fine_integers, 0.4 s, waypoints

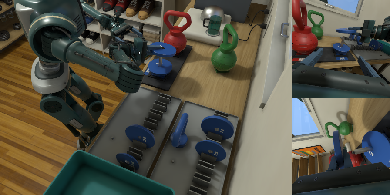R 477 -116 1025, 98 12 -19, -18 -11 -98, 14. L 392 81 972, 55 -83 -11, -83 -56 -1, 110. Base. Camera 189 -1044 1712, 17 67 -72, 97 -24 0
47727,-11612,102468,-14776,11966,-10946,1395,39192,8141,97167,17297,-9317,15562,11000,0,0,0

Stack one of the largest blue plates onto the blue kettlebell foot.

47302,-10002,100591,-12777,11422,-11034,0,39123,8134,97213,17283,-9326,15577,11000,-2,-7,-2
